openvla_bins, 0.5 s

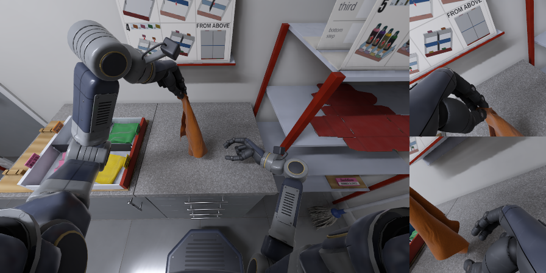R 92 59 598, -93 22 30, 1 -79 62, 38, tips 15 20 124, 24 73 125, 6 74 125, -10 40 66, -21 39 59. L -73 -131 460, 32 50 80, -12 86 -49, 0, tips 15 -43 124, 23 -52 126, 6 -51 124, -10 -43 56, -22 -41 51. Base. Head 0 52. Camera 635, 0 -61 -79

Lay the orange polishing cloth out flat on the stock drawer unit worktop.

131 128 128 128 128 128 104 128 128 128 128 128 128 128 128 128 128 128 128 128 128 128 128 128 128 128 128 128 0 128 128 128 128 128 128 128 128 128 128 128 128 128 128 128 128 128 128 128 128
